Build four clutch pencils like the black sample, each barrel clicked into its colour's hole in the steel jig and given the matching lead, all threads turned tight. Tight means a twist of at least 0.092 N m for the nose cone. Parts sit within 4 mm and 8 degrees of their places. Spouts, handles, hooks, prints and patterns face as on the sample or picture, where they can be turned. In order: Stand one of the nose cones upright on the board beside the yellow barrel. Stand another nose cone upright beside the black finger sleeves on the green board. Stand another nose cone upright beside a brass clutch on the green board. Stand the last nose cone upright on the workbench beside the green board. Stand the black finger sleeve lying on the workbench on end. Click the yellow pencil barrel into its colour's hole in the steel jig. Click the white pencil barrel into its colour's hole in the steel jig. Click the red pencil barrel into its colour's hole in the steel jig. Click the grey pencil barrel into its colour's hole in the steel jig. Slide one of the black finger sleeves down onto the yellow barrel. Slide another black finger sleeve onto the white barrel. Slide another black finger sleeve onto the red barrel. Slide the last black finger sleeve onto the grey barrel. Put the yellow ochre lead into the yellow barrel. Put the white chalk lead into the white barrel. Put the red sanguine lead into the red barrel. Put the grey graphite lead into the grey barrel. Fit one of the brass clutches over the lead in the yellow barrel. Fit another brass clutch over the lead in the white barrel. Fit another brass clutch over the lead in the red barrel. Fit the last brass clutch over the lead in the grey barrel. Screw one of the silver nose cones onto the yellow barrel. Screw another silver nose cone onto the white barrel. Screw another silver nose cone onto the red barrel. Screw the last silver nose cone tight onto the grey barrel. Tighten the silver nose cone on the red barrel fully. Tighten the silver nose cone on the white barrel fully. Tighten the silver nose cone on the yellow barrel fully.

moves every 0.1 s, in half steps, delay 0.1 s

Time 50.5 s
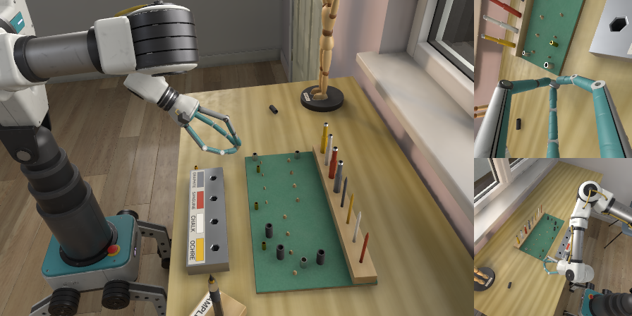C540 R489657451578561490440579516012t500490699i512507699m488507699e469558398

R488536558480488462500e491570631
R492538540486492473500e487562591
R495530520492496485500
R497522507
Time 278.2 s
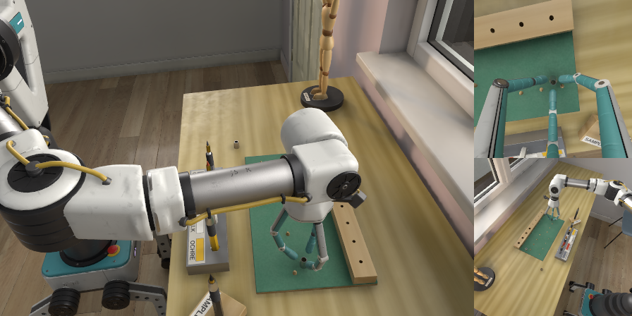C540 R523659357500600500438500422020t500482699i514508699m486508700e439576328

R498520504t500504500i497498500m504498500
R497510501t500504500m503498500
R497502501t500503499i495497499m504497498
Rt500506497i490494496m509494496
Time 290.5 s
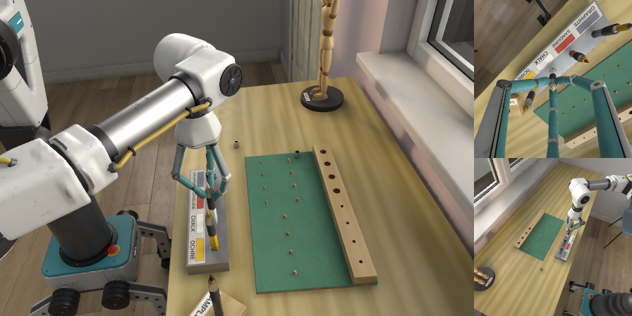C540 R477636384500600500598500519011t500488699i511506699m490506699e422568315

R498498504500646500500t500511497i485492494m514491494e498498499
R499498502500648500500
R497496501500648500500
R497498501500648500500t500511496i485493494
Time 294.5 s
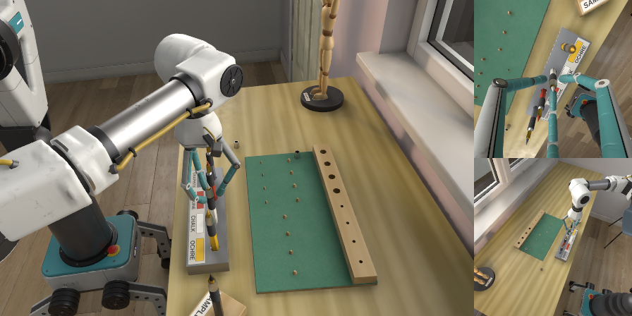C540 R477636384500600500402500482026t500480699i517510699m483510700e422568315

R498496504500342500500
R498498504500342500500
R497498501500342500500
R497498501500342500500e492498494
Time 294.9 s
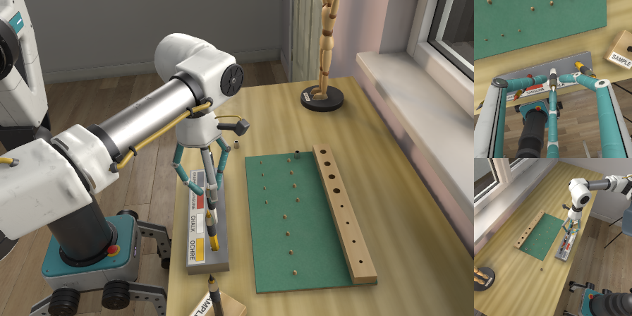C540 R477636384500600500452500412026t500480699i517510699m483510700e422568315

R497498501500344500500
R499496502500344500500
R499498502500344500500
R499498502500342500500
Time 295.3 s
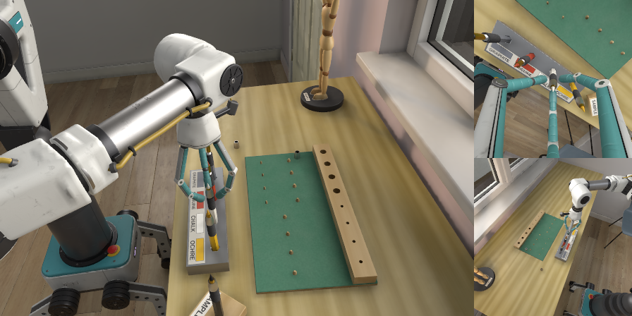C540 R477636384500600500538500408026t500480699i517510699m483510700e422568315

R496498503500342500500m501500500e496498498
R496496503500342500500t500501500i497499499m503498499
R496496503500342500500t500505498i492496497m508495497
R497498501500344500500t500501500i498499500m502499500
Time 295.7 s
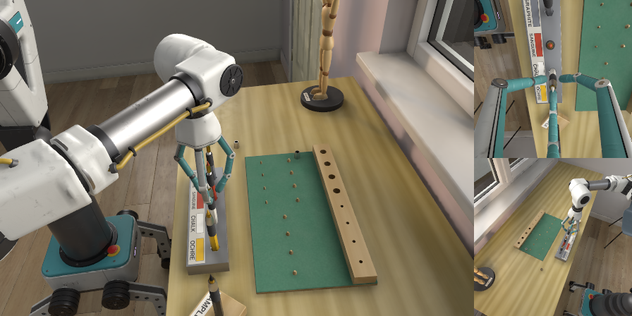C540 R477636384500600500596500472024t500481699i516509699m485509699e422568315

R497498501500344500500t500504499i494496499m506497499
R499498502500374500500t500507499i492495498m510495497e498496499
R499498502500422500500t500511497i487493495m513492495
Ri489494495m512494495
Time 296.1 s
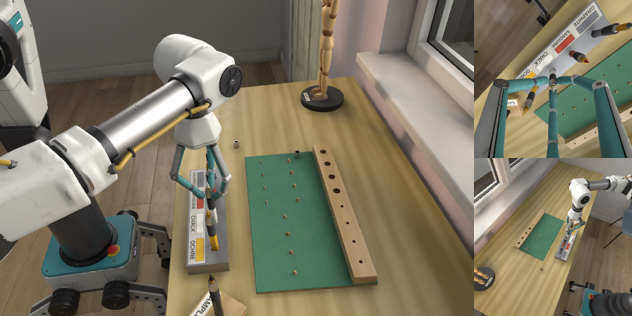C540 R477636384500600500587500550012t500486698i511506698m489505698e422567315

Rt500509497i488493495m513494495
hold
hold
R497496501498506499500
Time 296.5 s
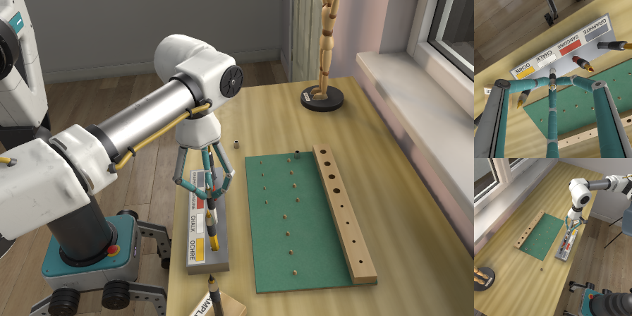C540 R477636384500600500582500557011t500487698i510506698m490505698e422567315

R497496501498546499500
R496496503500590500500
R496496503500626500500
R498496504500640500500
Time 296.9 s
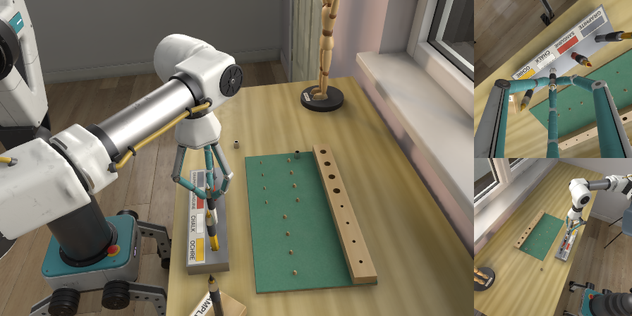C540 R477636384500600500595500531011t500487698i510506698m490505698e422568315

R498496504500646500500
R498498504500646500500e494498495
R497498501501648498500
R497496501501648498500
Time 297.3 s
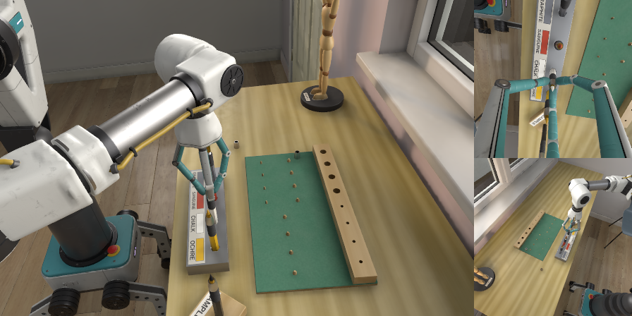C540 R477636384500600500588500452011t500487698i510506698m490505698e422568315

R497498501500648500500
R499498502500648500500
R498498504500646500500e498498499
R498496504500646500500
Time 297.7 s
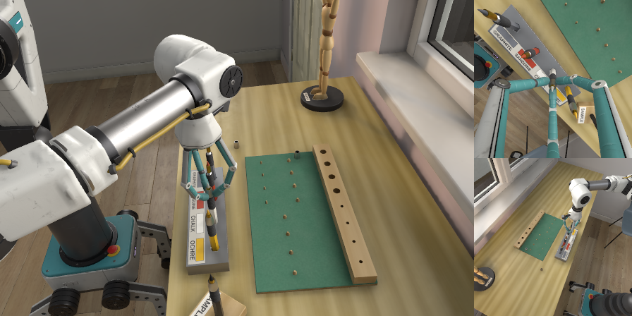C540 R477636384500600500523500403011t500487698i510506698m490505698e422568315

R498496504500646500500
R499498502500648500500
R499498502500648500500
R497498501498648499500
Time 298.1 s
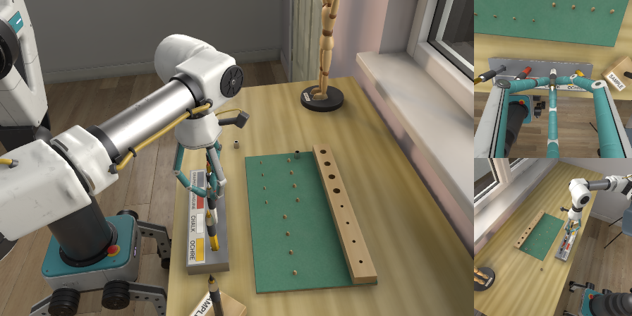C540 R477636384500600500443500418011t500487698i510506698m490505698e422568315

R497496501498648499500e495496496
R497496501500648500500
R499496502500648500500
R499498502500648500500
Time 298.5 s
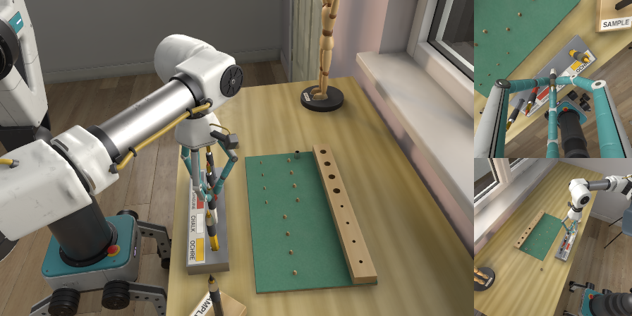C540 R477636384500600500401500487011t500487698i510506698m490505698e422568315

R499498502500648500500
R497498501500646500500
R497498501500646500500e496498498
R497498501500648500500
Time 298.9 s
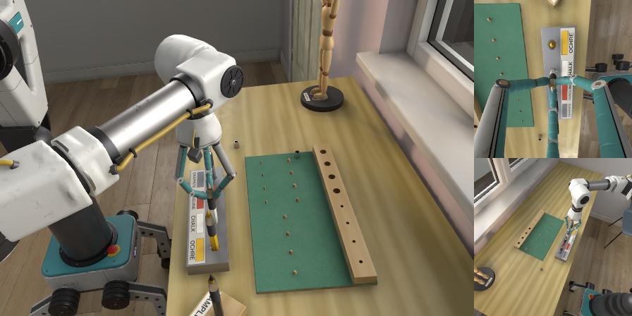C540 R477636384500600500424500565011t500487698i510506698m490505698e422568315

R496498503500648500500
R496498503500648500500i487494496
R497498501500648500500
R497498501500640500500e496498498
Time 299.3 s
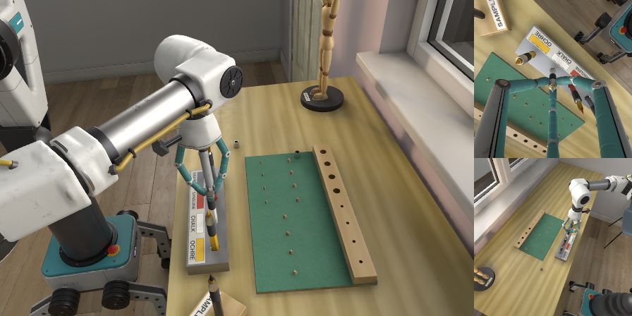C540 R477636384500600500497500600011t500487698i510506698m490505698e422568315

R499496502500600500500
Rt500507498i490495496m510496496
R498496504500516500500t500502499i497498499m503499499
R498496504500486500500t500499500i501500500m499500500
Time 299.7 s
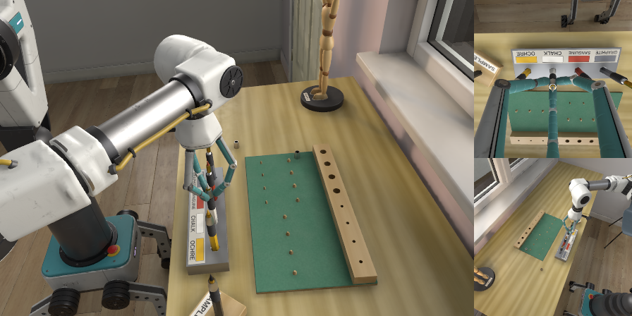C540 R477636384500600500548500588011t500487698i510506698m490506698e422568315

R496496503498440499500i501501500m499500500
R497496501498396499500t500498500i501501500m499501500
R497498501500364500500t500498500i502501500m499502500
R497498501500350500500
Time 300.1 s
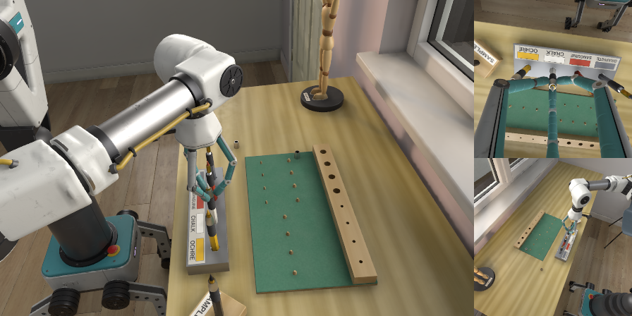C540 R477636384500600500514500599016t500485698i512508699m488506698e422568315

R499498502500344500500t500501500m499501500e496496498
R499496502500344500500t500499501i503501501m497502501
R498496504500344500500t500498501i503502501m496502501
R496498503498344499500t500496501
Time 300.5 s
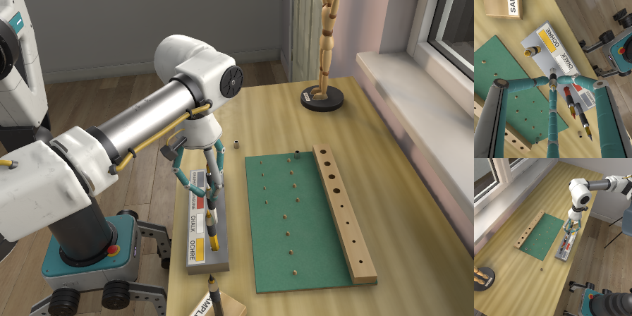C540 R477636384500600500433500575020t500484698i515508699m486508699e422568315

R497498501498342499500i502501500
R497498501498342499500m499501500
R499496502500342500500e498496499
R498496504500342500500
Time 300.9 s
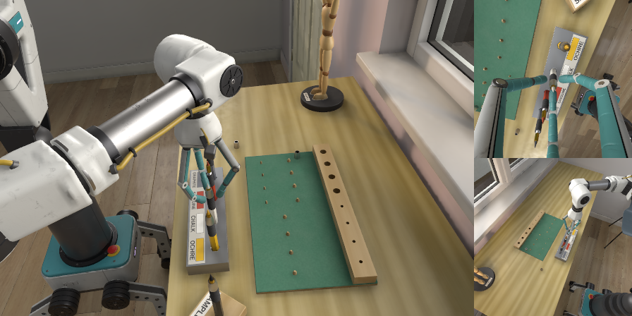C540 R477636384500600500400500495026t500481699i517510699m483510699e422568315

R498496504500344500500
R496498503500344500500
R497498501500344500500
R497498501500342500500e495498497
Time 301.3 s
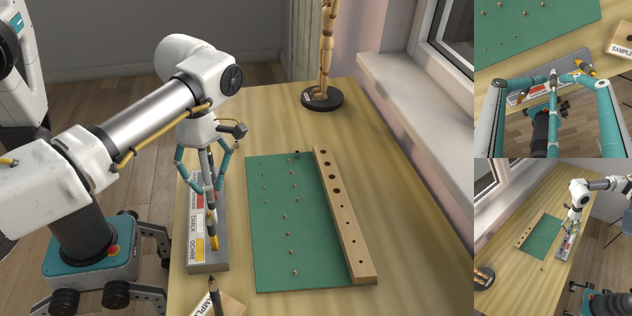C540 R477636384500600500441500419026t500481699i517510699m483510699e422568315

R497498501500342500500
R497498501500342500500
R497498501500344500500
R499498502500344500500
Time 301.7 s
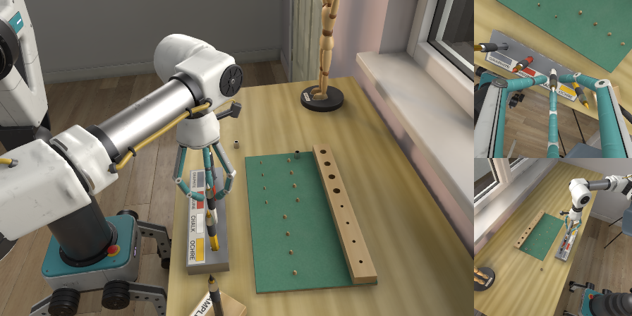C540 R477636384500600500526500403026t500481699i517510699m483510699e422568315

R499498502500344500500e498496499
R498496504500342500500t500501500i498499500m501499500
R498496504500342500500t500502500i496498499m503498499
R497498501500342500500t500506498i491495497m509495497
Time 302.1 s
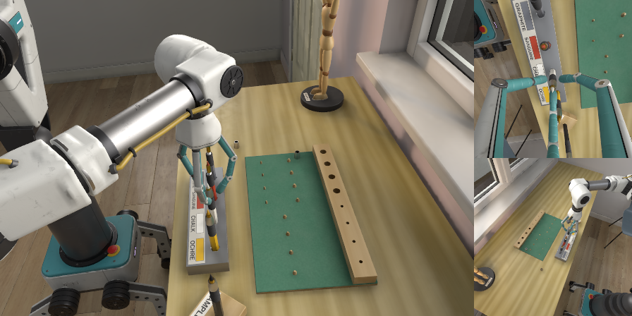C540 R477636384500600500591500459025t500481699i516509699m484510699e422568315

R497498501498342499500t500500501i499500500m501499500
R497498501498352499500t500503499i495497499m504497499
R496498503500392500500t500506498i492495497m508495497e496496498
R498496504500440500500t500512496i487492495m513492495
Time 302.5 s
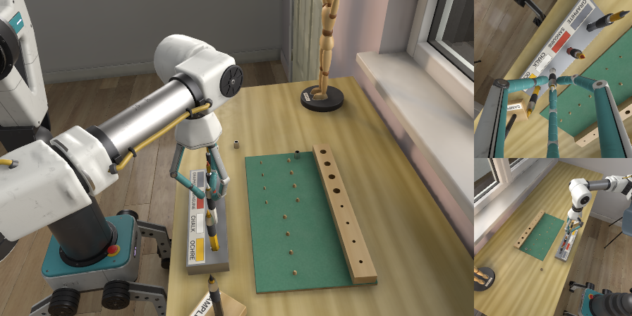C540 R477636384500600500590500543015t500484698i511507698m488507698e422568315

R499496502m512494496
Rt500507498i492495497m510496497
Rt500504499i494496498m507498498
hold
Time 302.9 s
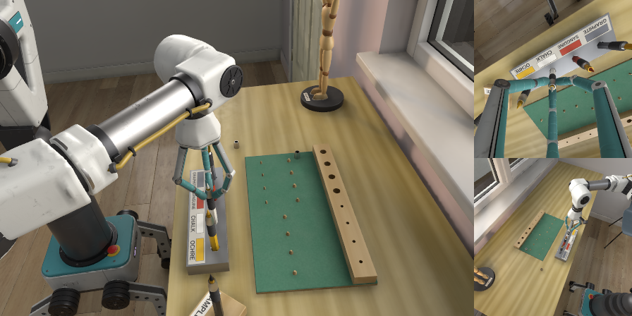C540 R477636384500600500582500558012t500487698i510506698m489505698e422567315

Ri494495498
hold
hold
R497498501500546500500t500506498i491495496m509496497
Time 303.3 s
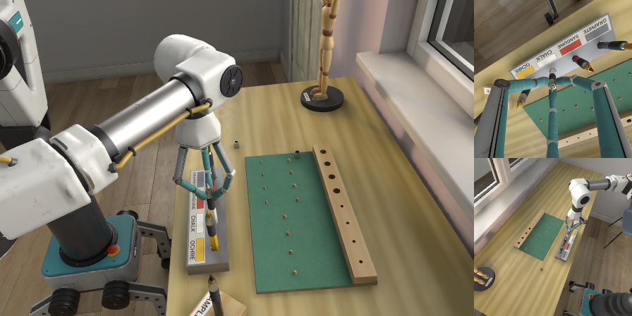C540 R477636384500600500582500558012t500486698i510506698m489506698e422567315

R497498501500592500500t500507498
R497498501500630500500
R496496503500642500500m509495497
R496498503500646500500t500508498i489493496m511494496
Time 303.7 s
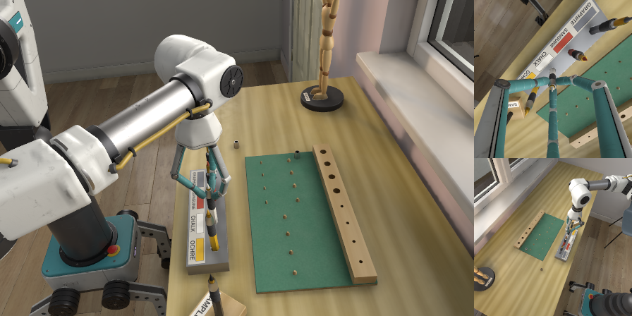C540 R477636384500600500599500512012t500486698i510506698m490506698e422568315

R496498503500646500500t500509497i487492495m513493495e498496499
R496498503500648500500t500510497i485491494m515491494
R496496503500648500500
R497498501500648500500
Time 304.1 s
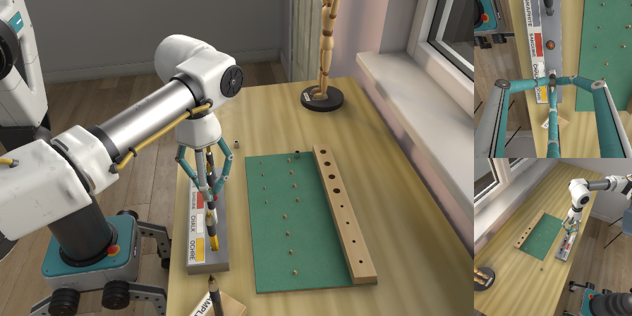C540 R477636384500600500575500434011t500487698i510506698m490506698e422568315

R499498502501648498500m515492494
R499498502499648497500
R498498504500646500500e498498499
R496498503500646500500
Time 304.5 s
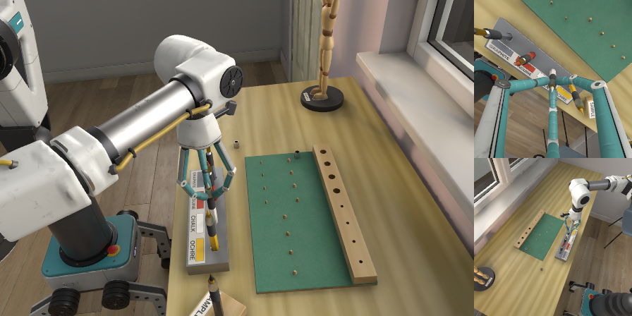C540 R477637384500600500502500400011t500487698i510506698m490506698e422568315

R498496504500648500500
R497496501500648500500
R499498502500648500500
R499498502500648500500e496498498
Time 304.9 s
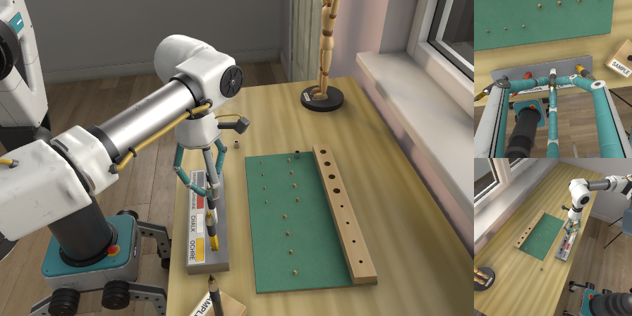C540 R477636384500600500427500432011t500487698i510506698m490506698e422568315

R499498502500648500500
R499498502498648499500
R497498501498646499500
R497498501500646500500i485493494m515491494
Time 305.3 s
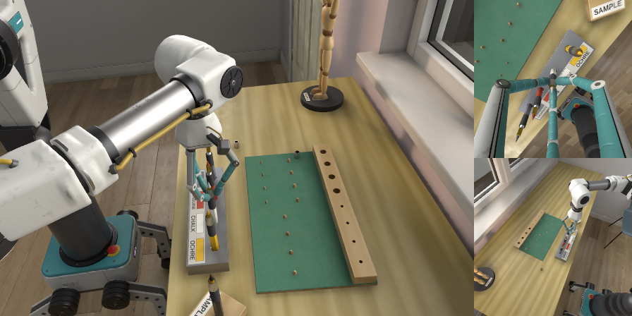C540 R477637384500600500400500508011t500487698i510506698m490506698e422568315

R496498503500646500500
R497498501500648500500e496498498
R499498502500648500500
R499498502500648500500
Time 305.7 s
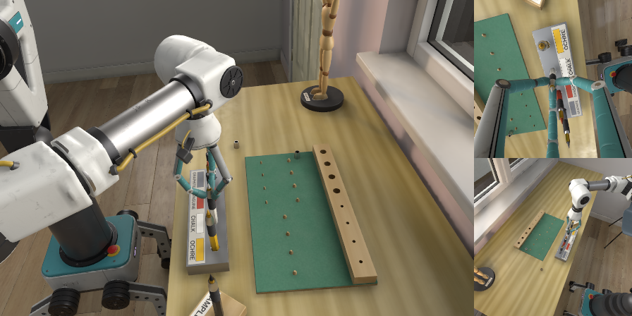C540 R477637384500600500439500579011t500487698i509507698m490505698e422568315

R499498502500648500500
R497498501500648500500i486490494m514492494
R497498501500640500500e496498498
R496498503500600500500
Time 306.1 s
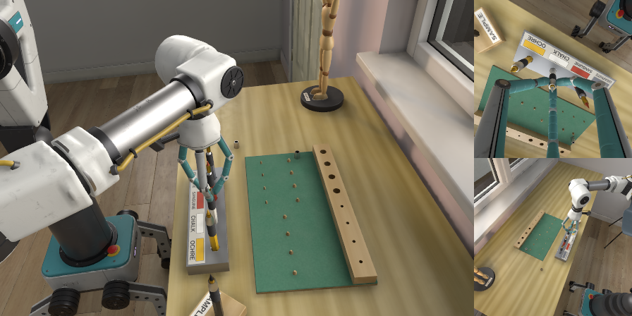C540 R477637384500600500518500598011t500487698i509507698m491506698e422569315

Rt500508498i490492496m511494496
R496496503500516500500t500503499i496497499m504498499
R497496501500486500500t500499500i500501500m499500500
R497496501500442500500i501501500m499501500
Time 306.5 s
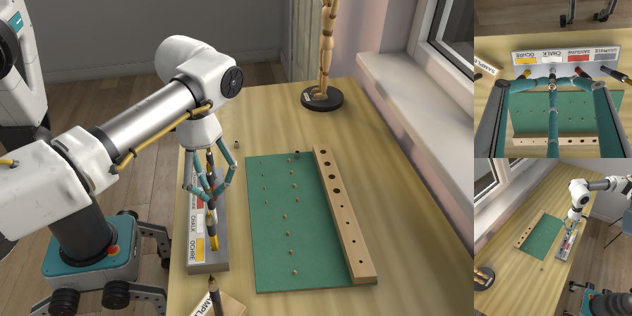C540 R477637384500600500548500588012t500486698i510507698m490506698e422568315

R499496502500396500500t500498500i501501500m499501500
R499498502500364500500t500498500i501501500m499501500
R498498504500350500500
R496498503500346500500t500500499i501501500e498496499
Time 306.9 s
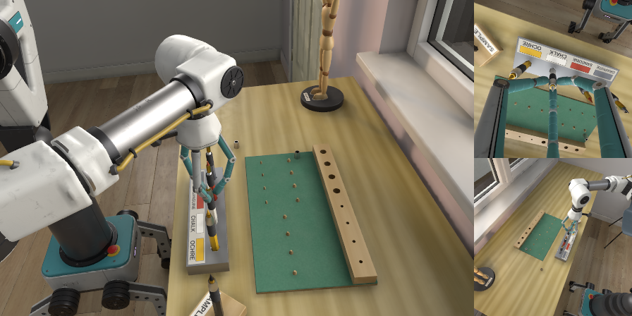C540 R477636384500600500494500600017t500484698i511509698m488507698e422569315

R497498501501344498500t500501500
R497496501501344498500t500500501i502500500m498501500
R499496502501344498500t500498501i503500500m497502500
R499498502498342499500i503500501m497502501
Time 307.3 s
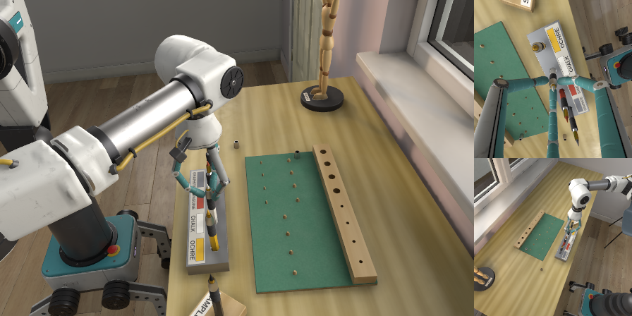C540 R477636384500600500419500559019t500484699i513509698m487508698e422568315

R499498502498342499500t500498501i503501501m497501501e500498500
R497498501498342499500t500498501m498501501
R496496503500344500500i502500500
R496498503500344500500m499501500
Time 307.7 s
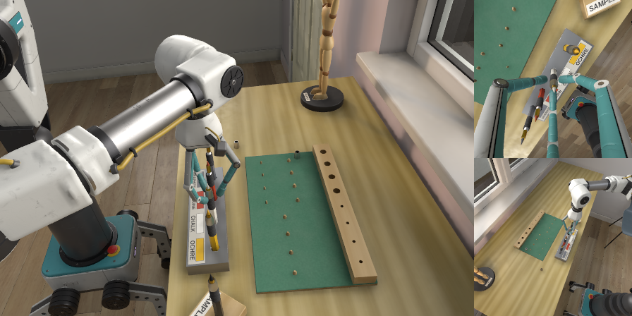C540 R477637384500600500403500474025t500481700i516510699m484509699e422568315

R496498503500344500500i501500500
R497498501500344500500e495496497
R497496501500344500500
R499496502500344500500
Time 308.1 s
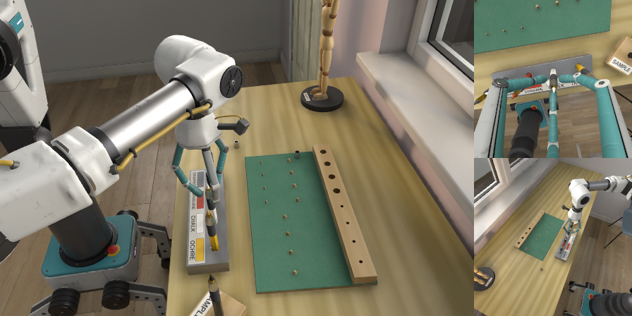C540 R477637384500600500459500409026t500481700i517510699m483510699e422568315

R499498502500344500500
R499498502500344500500
R497498501500344500500
R496498503500342500500e498496499
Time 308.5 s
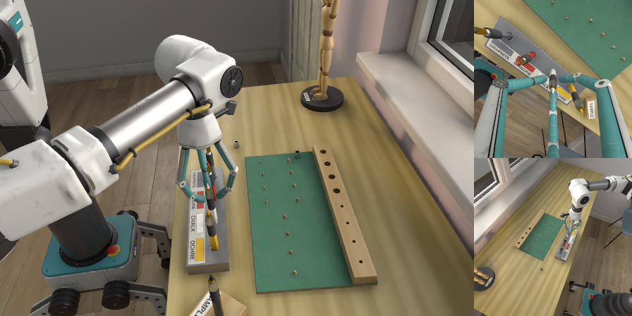C540 R477637384500600500545500410026t500481700i517510699m483510699e422568315

R496498503500342500500t500502500i499499500m501499500
R499496502500344500500t500504499i495497499m504497499
R499496502500344500500t500501500i499499500m501499500
R499496502500344500500
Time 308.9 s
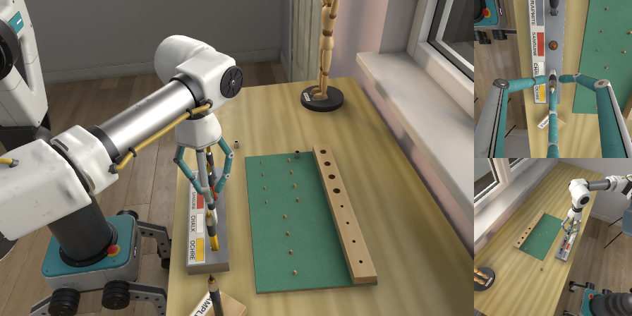C540 R477637384500600500598500478021t500483699i514508699m485509699e422568315

R497498501500352500500t500502501i499500501m501500501
R497498501498392499500t500505500i497498501m503498501e498496499
R497498501i496498500m504498500
R498496504500476500500i498499499m502499499
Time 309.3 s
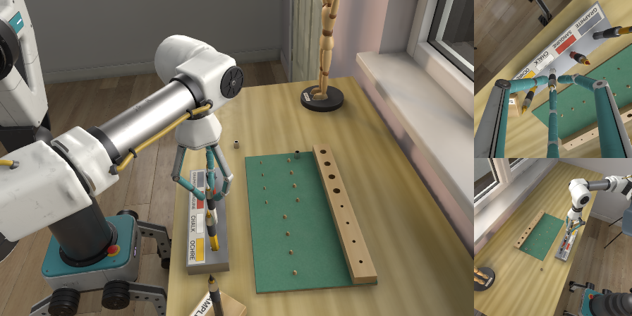C540 R477637384500600500586500551017t500486700i513507700m487508700e422568315

Rt500505498i494497497m506497497
R499498502t500508497i491495496m509495496
Rt500506498i494497498m506496498
Rt500507497i492496497m508495497
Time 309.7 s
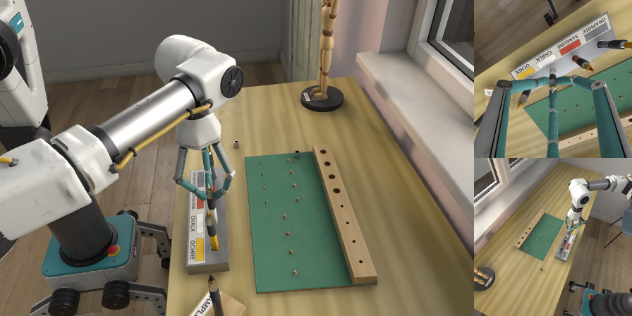C540 R477637384500600500583500556012t500488699i510506698m489507698e422567315

Rt500509497i490494496m510494496
Rm511493496
Ri489494496
R496496503498526499500t500509497i488493496
R496496503498570499500m511493496
R496496503500610500500
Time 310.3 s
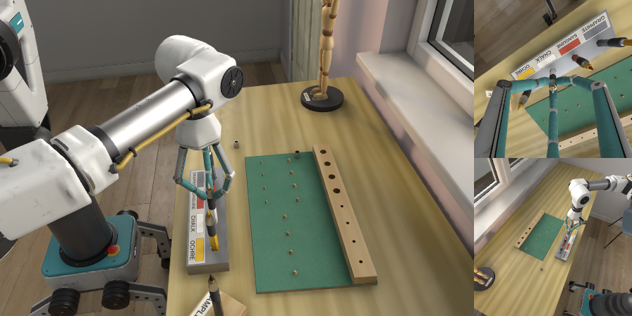C540 R477637384500600500590500544011t500488699i510506698m489507699e422568315

R497498501500634500500
R499498502501642498500t500510497i487493495m513492495
R499498502500644500500t500512496i485492494m515490494e496498498
R497498501500646500500t500514495i483491492m517489492
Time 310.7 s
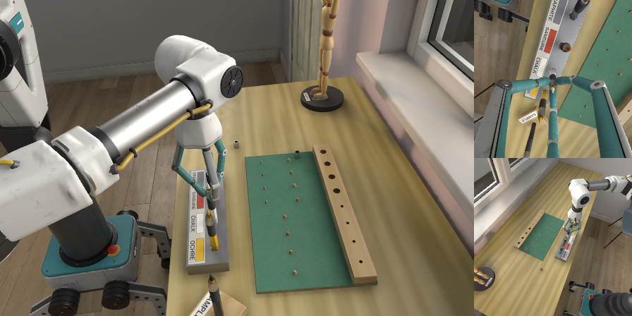C540 R477637384500600500595500469011t500488699i510506698m489507699e422568315

R497496501500646500500i482490492m518489492
R496498503500646500500t500514495
R496498503500646500500
R496498503500646500500e496498498
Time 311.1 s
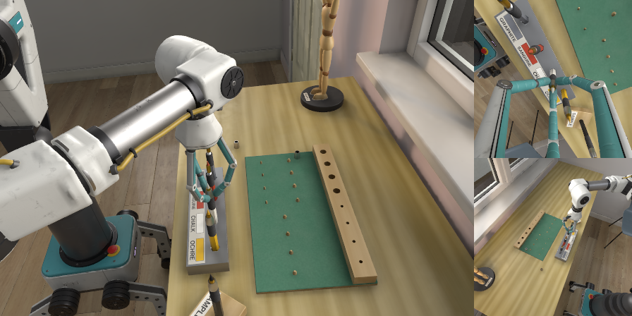C540 R477637384500600500542500409011t500488698i510506698m489507698e422568315

R499496502498646499500
R499496502498648499500
R499498502498648499500
R498498504501646498500
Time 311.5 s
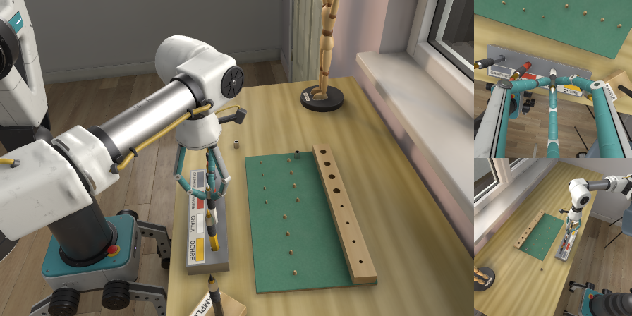C540 R477637384500600500461500408011t500488698i509506698m489507698e422568315

R496498503501646498500
R496496503501646498500e495496497
R499498502500646500500
R499498502500632500500
